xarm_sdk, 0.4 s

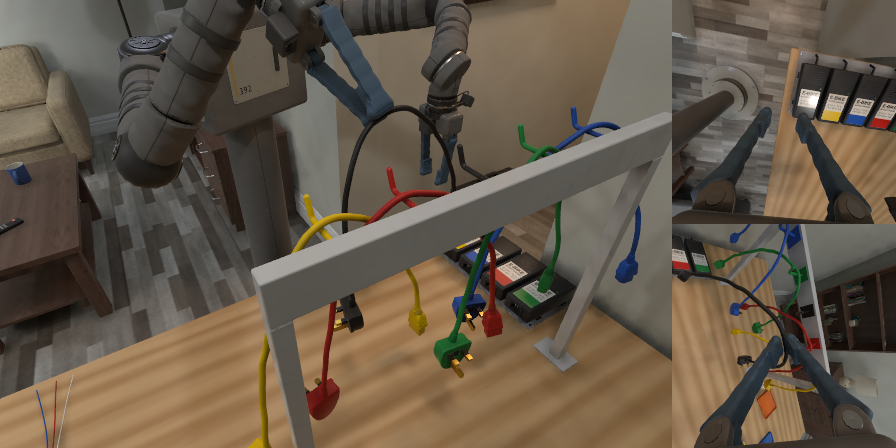R 700 -245 480, 79 4 -61, 60 -24 76, 5. L 541 160 156, 0 0 -100, 96 -28 0, 40. Camera 995 -589 659, -59 54 -60, 70 71 -5
right.set_servo_cartesian([700.1, -244.9, 480.2, 128.9, -12.4, 83.2])
right.set_gripper_position(31)
left.set_servo_cartesian([540.9, 159.6, 155.9, 179.9, 0.2, 73.6])
left.set_gripper_position(273)

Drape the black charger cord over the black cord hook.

right.set_servo_cartesian([762.9, -244.9, 484.7, 125.2, -11.9, 83.9])
right.set_gripper_position(0)
left.set_servo_cartesian([540.8, 159.4, 155.7, 179.9, 0.4, 73.6])
